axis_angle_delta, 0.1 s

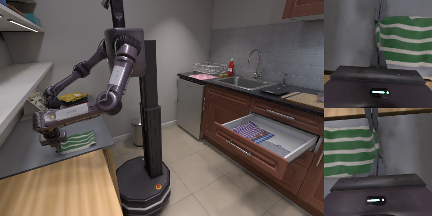R 511 -2 829, 3 52 -86, 100 3 5, 2. L 503 117 829, 6 -51 -86, -100 -2 -5, 3. Base. Camera 301 1032 1356, -41 -82 -39, -89 45 -2

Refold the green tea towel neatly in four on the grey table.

right position: 0.1 0.0 -2.0; rotation: 0.38 -0.92 -0.02 0.1; gripper: 0.5
left position: 0.1 0.0 -1.9; rotation: -0.04 -1.00 0.02 0.1; gripper: 0.0
base: 0.0 0.0 0.0
